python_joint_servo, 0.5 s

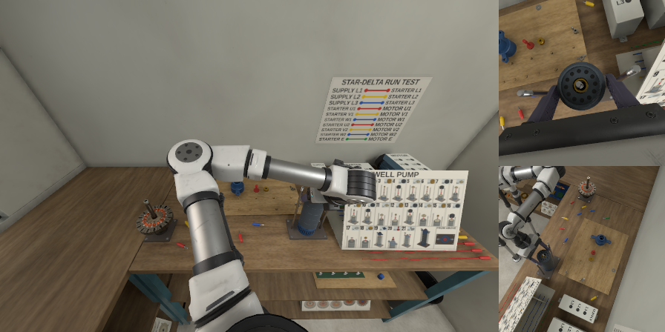R joints -44 107 85 130 108 91 -102, 695 -110 190, 56 15 -81, 25 -97 -1, 77. Torso joints 637. Base. Camera 255 21 624, 78 19 -59, 24 -97 0
arm.servo_j([-0.762, 1.875, 1.483, 2.271, 1.887, 1.581, -1.789])
arm.gripper.move(0.077)
torso.move(0.637)
base.move(0.000, 0.000, 0.000)

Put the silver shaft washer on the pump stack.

arm.servo_j([-0.764, 1.903, 1.419, 2.304, 1.824, 1.618, -1.812])
